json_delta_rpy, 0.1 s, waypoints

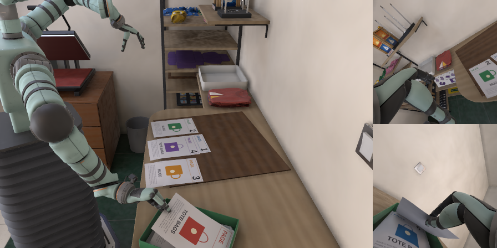R 233 -663 90, 50 -59 -63, 22 -62 76, 0, tips 13 31 106, 14 42 105, 5 37 58. L 466 38 365, 0 0 -100, -100 0 0, 81, tips 13 10 103, 18 -89 104, 3 -90 105. Base. Camera -56 -1208 722, 47 73 -49, 84 -54 0

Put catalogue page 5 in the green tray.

{"right": {"position": {"x": 1.2, "y": -0.5, "z": -18.6}, "rotation": {"roll": 2.3, "pitch": 2.0, "yaw": 0.1}, "thumb": {"thumb_x": 0.8, "thumb_y": 9.9, "thumb_z": -2.8}, "index": {"index_x": 1.0, "index_y": -5.0, "index_z": -2.1}, "middle": {"middle_x": 0.0, "middle_y": -0.1, "middle_z": 0.6}}, "left": {"position": {"x": 0.4, "y": 0.6, "z": -0.2}, "rotation": {"roll": 0.0, "pitch": 0.2, "yaw": 0.0}}, "base": {"forward": -0.6, "left": 0.3, "turn_left": 0.0}}
